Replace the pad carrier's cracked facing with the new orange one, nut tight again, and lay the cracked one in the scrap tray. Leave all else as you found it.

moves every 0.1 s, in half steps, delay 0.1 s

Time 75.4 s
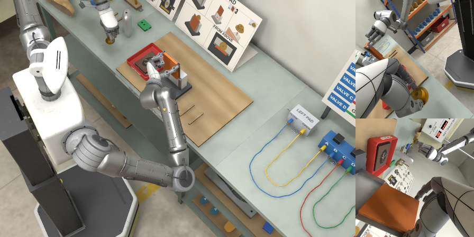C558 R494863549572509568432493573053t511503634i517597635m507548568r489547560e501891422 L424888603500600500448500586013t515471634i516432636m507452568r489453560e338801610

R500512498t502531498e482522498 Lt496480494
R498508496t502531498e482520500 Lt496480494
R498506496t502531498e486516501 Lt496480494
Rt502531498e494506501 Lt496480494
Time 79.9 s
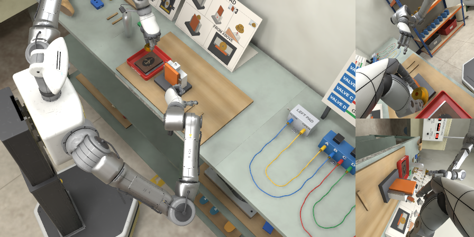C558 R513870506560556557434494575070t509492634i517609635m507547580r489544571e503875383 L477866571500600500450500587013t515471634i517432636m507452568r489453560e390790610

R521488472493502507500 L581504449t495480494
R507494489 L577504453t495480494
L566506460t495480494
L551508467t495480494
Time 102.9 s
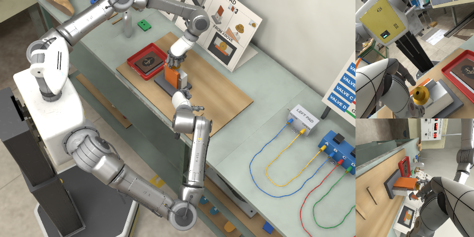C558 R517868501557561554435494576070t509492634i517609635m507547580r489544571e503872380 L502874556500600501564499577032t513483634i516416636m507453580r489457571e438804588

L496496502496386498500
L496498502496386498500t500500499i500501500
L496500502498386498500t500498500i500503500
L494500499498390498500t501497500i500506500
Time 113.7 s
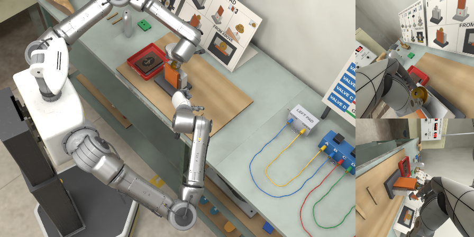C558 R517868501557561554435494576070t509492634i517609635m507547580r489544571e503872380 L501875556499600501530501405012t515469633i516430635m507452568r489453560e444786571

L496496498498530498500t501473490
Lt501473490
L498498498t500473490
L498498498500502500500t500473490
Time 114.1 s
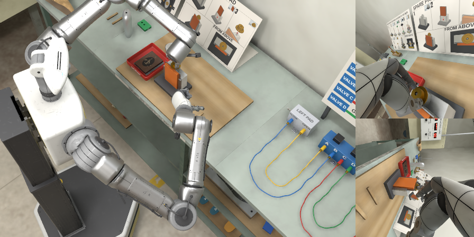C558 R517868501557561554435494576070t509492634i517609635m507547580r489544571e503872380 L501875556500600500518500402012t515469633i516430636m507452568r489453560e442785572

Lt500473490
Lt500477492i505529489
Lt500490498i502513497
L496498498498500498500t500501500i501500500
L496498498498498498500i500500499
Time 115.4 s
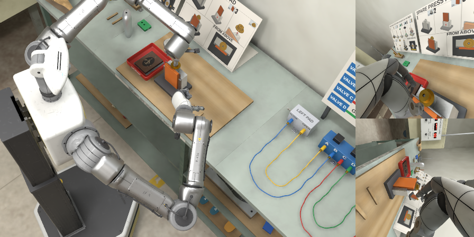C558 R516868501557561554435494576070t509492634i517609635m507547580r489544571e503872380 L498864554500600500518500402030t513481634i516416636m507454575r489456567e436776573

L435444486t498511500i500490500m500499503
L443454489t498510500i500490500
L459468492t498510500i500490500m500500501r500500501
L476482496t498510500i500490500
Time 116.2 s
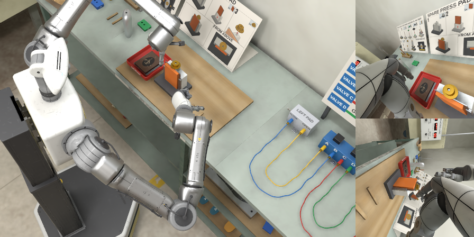C558 R517868501557561554435494576070t509492634i517609635m507547580r489544571e503872380 L484852551500600500518500402069t509507634i516391635m507453580r489457571e428768575

hold
hold
L498500502
hold
hold
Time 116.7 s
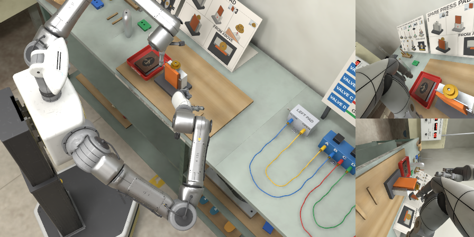C558 R517868501557561554435494576070t509492634i517609635m507547580r489544571e503872381 L484852551500600500518500402073t509510633i516388634m507453580r489457571e428768575

hold
hold
hold
hold
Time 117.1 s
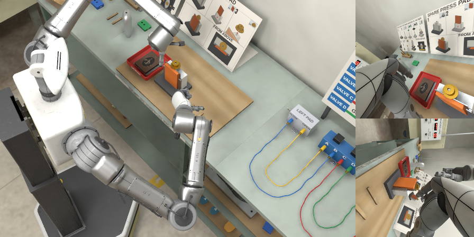C558 R516868501557561554435494576070t509492634i517609635m507547580r489544571e503872380 L484852551500600500518500402073t509510633i516388634m507453580r489457571e428768575

hold
hold
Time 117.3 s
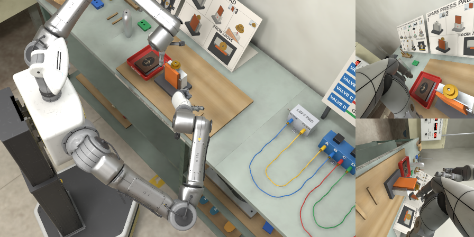C558 R517868501557561554435494576070t509492634i517609635m507547580r489544571e503872380 L484852551500600500518500402073t509510633i516388634m507453580r489457571e428768575

hold
hold
hold
hold
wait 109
done
